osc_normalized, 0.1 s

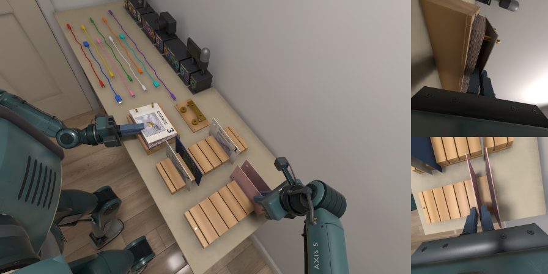R 490 -288 101, 3 33 -94, 99 -12 -1, 11. L 358 124 75, 89 -45 2, 0 5 100, 6. Base. Camera 209 -249 665, 43 31 -85, 74 -65 14

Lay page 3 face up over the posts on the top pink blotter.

[0.000, 0.000, 0.000, 0.000, 0.000, 0.000, 1.00, 0.000, 0.000, 0.000, 0.000, 0.000, 0.000, 0.86, 0.000, 0.000, 0.000]
